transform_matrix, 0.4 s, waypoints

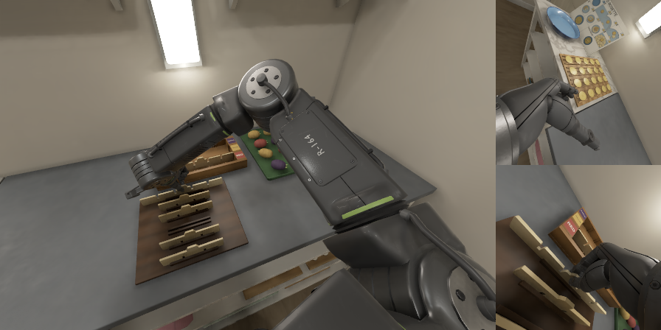R 573 -79 907, -5 -26 -97, 98 -21 0, 1, tips 13 31 105, 20 43 106, 6 44 104, -8 34 52, -18 33 47. L 422 606 1056, 69 -67 -25, -50 -70 50, 81, tips 13 10 103, 18 -89 104, 3 -90 105, -11 -90 102, -24 -88 86. Base. Head -33 42. Camera 124 -43 1358, 62 -40 -67, -54 -84 0
right matrix: 0.201 0.978 -0.049 0.573 0.945 -0.207 -0.255 -0.079 -0.260 0.005 -0.966 0.907; gripper: 0.001; thumb: 0.013 0.031 0.105; index: 0.020 0.043 0.106; middle: 0.006 0.044 0.104; ring: -0.008 0.034 0.052; little: -0.018 0.033 0.047
left matrix: 0.517 -0.503 0.693 0.422 0.218 -0.705 -0.675 0.606 0.828 0.500 -0.254 1.056; gripper: 0.081; thumb: 0.013 0.010 0.103; index: 0.018 -0.089 0.104; middle: 0.003 -0.090 0.105; ring: -0.011 -0.090 0.102; little: -0.024 -0.088 0.086
base: 0.000 0.000 0.000
head: -0.571 0.731

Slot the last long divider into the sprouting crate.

right matrix: 0.199 0.979 -0.052 0.586 0.944 -0.206 -0.259 -0.089 -0.264 0.003 -0.965 0.969; gripper: 0.000; thumb: 0.014 0.045 0.100; index: 0.019 0.039 0.104; middle: 0.005 0.042 0.103; ring: -0.008 0.034 0.050; little: -0.017 0.033 0.045
left matrix: 0.516 -0.503 0.693 0.422 0.218 -0.705 -0.675 0.606 0.828 0.499 -0.254 1.056
